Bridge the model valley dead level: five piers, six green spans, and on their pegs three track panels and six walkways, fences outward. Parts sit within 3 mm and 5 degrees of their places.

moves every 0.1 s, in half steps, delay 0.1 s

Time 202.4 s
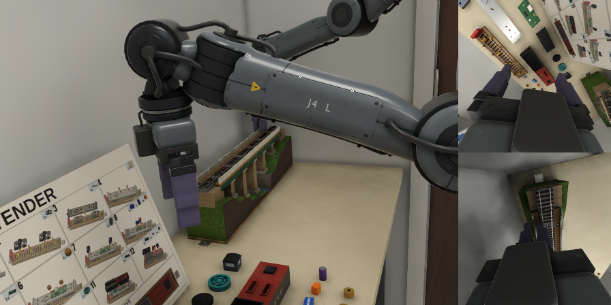C518 R513594593500600500592500461014e569513529 L477566394500600500467500595094e558540368

R545446482500500498540
R567442470500500500540
R583444462500500500540
R587446461498500500530
R580454465498500499500
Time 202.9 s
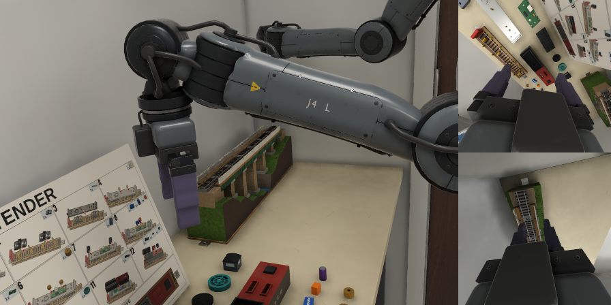C518 R527579587500600501592501461044e586529522 L477566394500600500467500595094e558540368

R567466470
R548486477e550512504
R526506489
R510512498
hold
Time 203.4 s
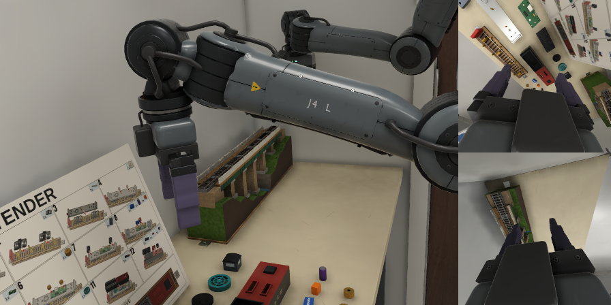C518 R543572580500600500592500461060e603535521 L477566394500600500467500595094e558540368

hold
hold
hold
hold
hold
